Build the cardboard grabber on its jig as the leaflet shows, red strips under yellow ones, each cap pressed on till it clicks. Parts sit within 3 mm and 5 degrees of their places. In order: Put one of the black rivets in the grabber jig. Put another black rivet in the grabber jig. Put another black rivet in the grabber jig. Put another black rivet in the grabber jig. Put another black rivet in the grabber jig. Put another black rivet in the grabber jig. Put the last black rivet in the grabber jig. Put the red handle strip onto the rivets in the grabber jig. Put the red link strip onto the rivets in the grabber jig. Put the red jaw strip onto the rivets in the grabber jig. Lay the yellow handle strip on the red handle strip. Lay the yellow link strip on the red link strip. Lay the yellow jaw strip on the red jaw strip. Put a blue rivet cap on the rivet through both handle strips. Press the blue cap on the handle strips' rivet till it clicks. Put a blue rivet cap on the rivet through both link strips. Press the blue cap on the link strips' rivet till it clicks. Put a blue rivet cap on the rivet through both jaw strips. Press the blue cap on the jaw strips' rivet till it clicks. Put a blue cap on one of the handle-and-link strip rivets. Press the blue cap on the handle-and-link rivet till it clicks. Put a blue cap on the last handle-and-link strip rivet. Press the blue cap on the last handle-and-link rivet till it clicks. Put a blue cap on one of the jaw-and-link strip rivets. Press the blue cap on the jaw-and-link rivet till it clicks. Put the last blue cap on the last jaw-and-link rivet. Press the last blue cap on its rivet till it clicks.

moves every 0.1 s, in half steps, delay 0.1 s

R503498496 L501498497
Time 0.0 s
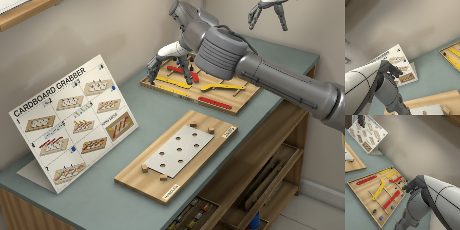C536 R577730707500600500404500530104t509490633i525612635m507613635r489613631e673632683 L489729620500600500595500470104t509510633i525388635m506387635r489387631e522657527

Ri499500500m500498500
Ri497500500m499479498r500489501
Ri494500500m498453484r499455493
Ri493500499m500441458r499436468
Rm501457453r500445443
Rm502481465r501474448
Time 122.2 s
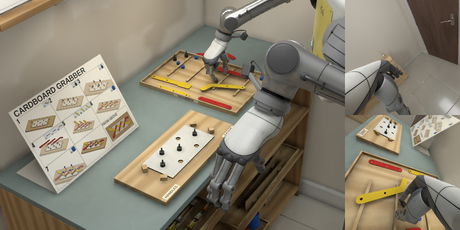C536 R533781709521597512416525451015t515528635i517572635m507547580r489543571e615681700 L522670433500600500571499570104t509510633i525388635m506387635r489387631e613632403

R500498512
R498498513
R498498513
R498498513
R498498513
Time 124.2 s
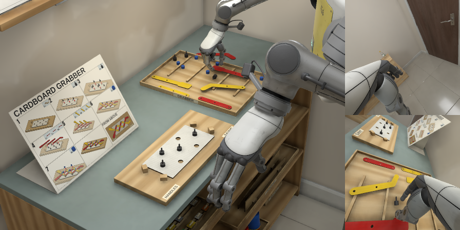C536 R531775717521597512416525451015t515528635i517572635m507547580r489543571e612677702 L522670433500600500571500570104t509510633i525388635m506387635r489387631e613632403

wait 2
R502498499508510507500t501504500i500497500
R503496498515520515500t500506499i500496499m500500499
R504494495520526519500t501503500i500499500m500501500
R502492495521526521500t500503499i500498499m500501500
R501496493522524520500t500499500i500500501m500500501
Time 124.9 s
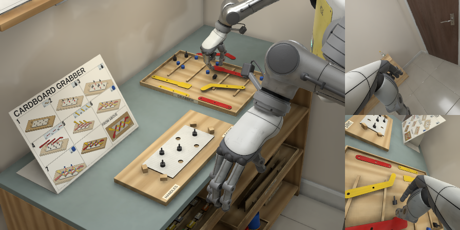C536 R531775717516597519410522463009t516533634i517569635m507547580r489543571e618677701 L522670433500600500571499570104t509510633i525388635m506387635r489387631e613632403

R497500495523524517500
R497504495523524517500
R498504497525526516500
R503504496526526513500
R501504497527526512500
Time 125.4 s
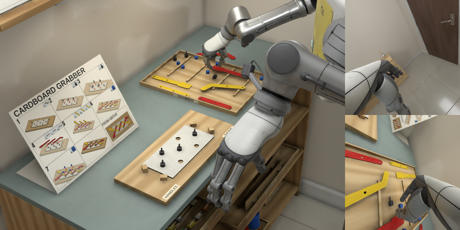C536 R530775716508594534402513487010t516532634i517569636m507547581r489543571e631693691 L522670433500600500571499570104t509510633i525388635m506387635r489387631e613632403

R501506497528526510500
R500506496528526510500
R498506497529526507500
R498508497528526505500
R498508497530526504500
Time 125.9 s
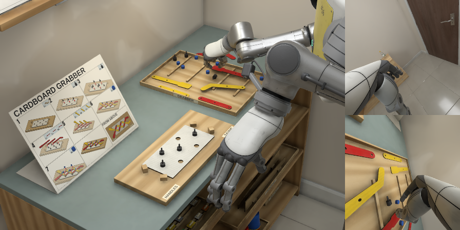C536 R530776716510584553401505512010t516532634i517569636m507547581r489543571e633715671 L522670433500600500571499570104t509510633i525388635m506387635r489387631e613632403

R499508498529526502500
R499508498529526502500
R498508497528524501500
R498514497522518499500
R499518498515512498500
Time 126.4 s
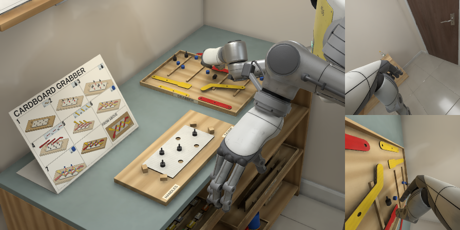C536 R530778716522570568406497534010t516532634i517569636m507547581r489543571e625729654 L522670432500600501571499570104t509510633i525388635m506387635r489387631e613632403

R503514501
R503506501503502501500
R501500502
hold
hold
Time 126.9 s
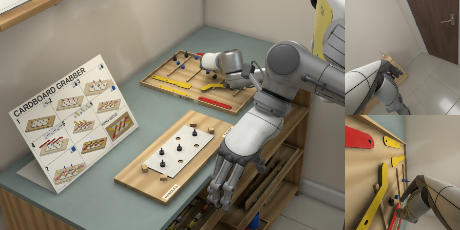C536 R530780716527565571408495539010t516532634i517569636m507547581r489543571e622731650 L522670432500600501571499570104t509510633i525388635m506387635r489387631e613632403

hold
R503500501
R504500503
hold
hold
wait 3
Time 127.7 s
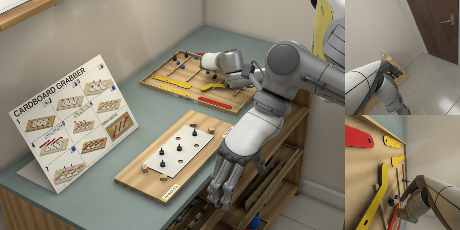C536 R529780716527565571408495539010t516532634i517569636m507547581r489543571e622731650 L522671432500600501571499570104t509510633i525388635m506387635r489387631e613632403

hold
R502510492
R500522484501498497500
R501526486
R502522495
R502516499
R502510499
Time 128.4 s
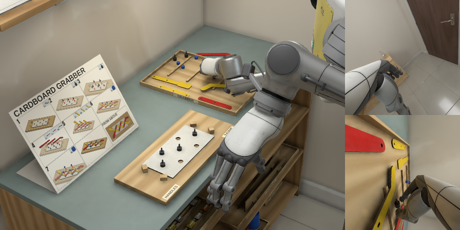C536 R529785714527564572408496538010t516532634i517569636m507547581r489543571e621732648 L522671432500600501571499570104t509510633i525388635m506387635r489387631e613632403

hold
R503500501
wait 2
Rt500503500i500495499
Rt501505500i500493499
hold
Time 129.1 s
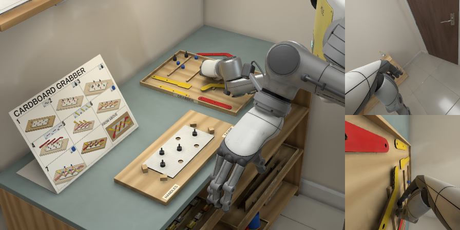C536 R529786714527564572407496538009t516532634i517569636m507547581r489543571e620733648 L522671432500600501571499570104t509510633i525388635m506387635r489387631e613632403

Rt501504500i501496500
Rt500503499i500498499m500500499
Rt500508497i501492497m500500497r500500498
Rt501513495i502487495m500500496r500500497
Rt501513496r500500497
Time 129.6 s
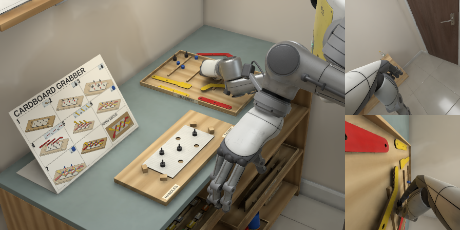C536 R529786714527564572407496538004t516536634i517564635m507547580r489543571e620733648 L522671432500600501571499570104t509510633i525388635m506387635r489387631e613632403

Rt501513496m500500497r500500497
Rt501512496m500500497r500500497
Rt501512496m500500497r500500497
Rt501512496m500500497r500500497
Rt501512497m500500497r500501497
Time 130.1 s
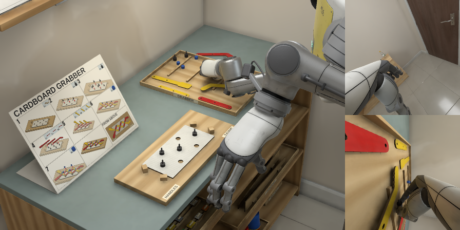C536 R529786714527564572407496538002t516537634i517563635m507547575r489543566e620733648 L522671432500600501571499570104t509510633i525388635m506387635r489387631e613632403

R504498503493500504500t501512497m500500497r500501497
R505494504480500509500t501512497m500500497
R505490504469500515500t501512496m500500497r500501498
R503490505466500517500t501512496m500500497
R504492507466500517500t501512496m500501498r500501499
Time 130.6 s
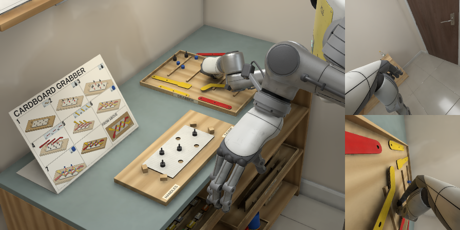C536 R530786714523574563408496538002t516537634i517563635m507548570r489544562e623731649 L522671432500600501571499570104t509510633i525388635m506387635r489387631e613632403

R506494506465500515500t501512496m500501498r500502499
R504494507465500515500t501512496
R504494507466500517500t501512496
R507496508468500516500t501512496
R506496506468500516500t501512496
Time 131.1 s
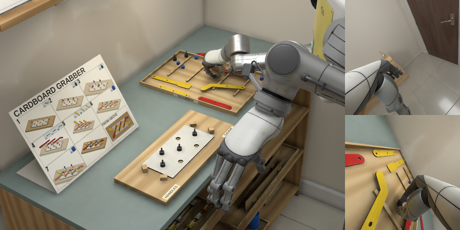C536 R530785714511592538409494540003t516537634i517563635m507549567r489547560e628726657 L522670432500600501571499570104t509510633i525388635m506387635r489387631e613632403

R504498507465500515500t501512496
R504498507465500515500t501512496
R505498509466500517500t501512497e518458549
R506498506466500517500t501512497
R507500508465500515500t501512496
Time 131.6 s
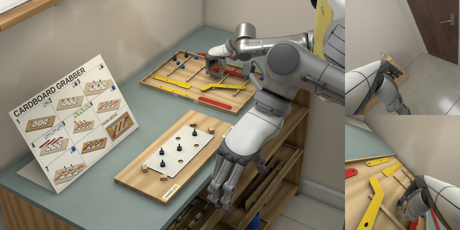C536 R530785715497600509409494542003t516537634i517563635m507549567r489547560e633718667 L522670433500600501571499570104t509510633i525388635m506387635r489387631e613632403

R506500506465500515500t501512496
R506500506465500515500t501512496
R505500504466500517500t501512496i502487496
R506500506466500517500t501512496
R508500507465500515500t501512496
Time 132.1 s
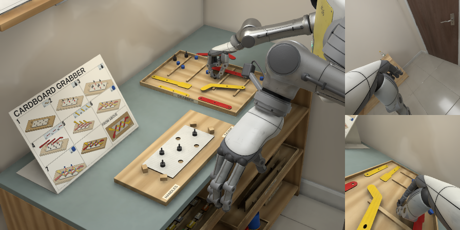C536 R530785715484596479410494543003t516537634i517563635m507549567r489547560e634705680 L522670433500600501571499570104t509510633i525388635m506387635r489387631e613632403

R507500508467500514500t501512496
R504500507467500514500t501512496
R501498502471500514500t501512496
R501498497t501512496
Rt501512496
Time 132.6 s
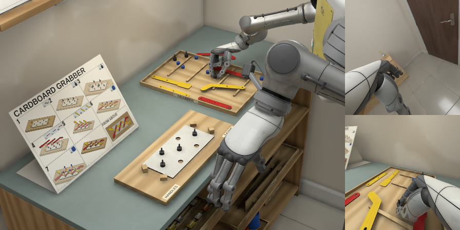C536 R531785716471584454411495546003t516537634i517563635m507549567r489547560e629702685 L522670433500600500571499570104t509510633i525388635m506387635r489387631e613632403

Rt501512496
Rt501512496
Rt501512496
Rt501513496
Rt500506498i501494498
Rt500500501i500499500
R500496500t500499500i500501500
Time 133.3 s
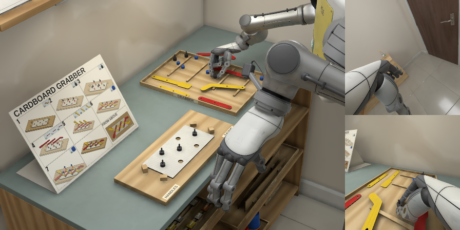C536 R530785716471583452411495546003t516536634i517563635m507549567r489547560e629702685 L522670433500600500571500570104t509510633i525388635m506387635r489387631e613632403

hold
R502498499t500500499i500501500
Rt500499500i500501500
R502498499t499495500i499505500m500500501
R502496499t499494500i499507500m500500502r500498505
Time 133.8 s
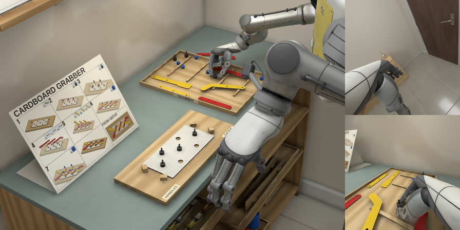C536 R530785716471583452411495546007t516534634i517565635m507549567r489547560e629702685 L522670433500600500571500570104t509510633i525388635m506387635r489387631e613632403

R502488499m500498508
R502474499m500499505r500499506
R504466503m499499508r500499506
R507470508r500499505
R508482510m500500506r500499504
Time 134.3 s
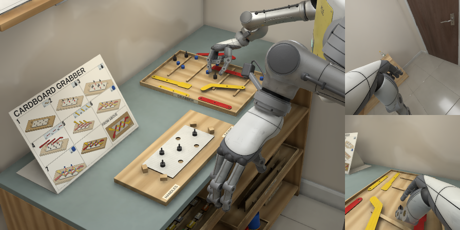C536 R531780716471583452411495546015t515529634i516573636m507547575r489545568e631699686 L522670433500600500571500570104t509510633i525388635m506387635r489387631e613632403

Rm500500502r500499502
Rm500500502
hold
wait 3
R501496497
hold
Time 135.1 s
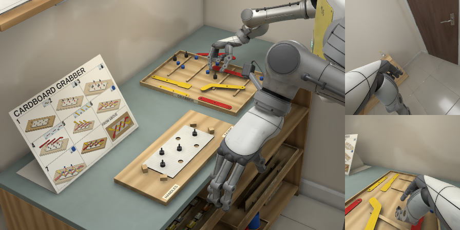C536 R531779717471583452411495546015t515528634i516573636m507546579r489543571e632698687 L522670433500600500571500570104t509510633i525388635m506387635r489387631e613632403

hold
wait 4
R502494499509500495500
R501488497519498489500
R501486497529498486500
R501490493533498486500
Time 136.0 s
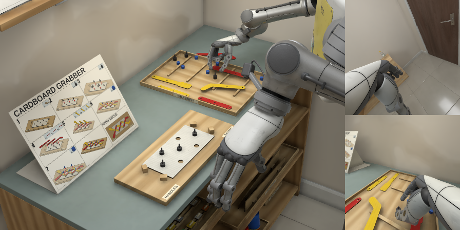C536 R531778717474587457411495545015t515528634i516573636m507546579r489543571e633694689 L522670433500600500571500570104t509510633i525388635m506387635r489387631e613632403

R499492489535496485500
R496492489536496487500
R496492493536498487500
R500494496536498487500
R498498497533498489500
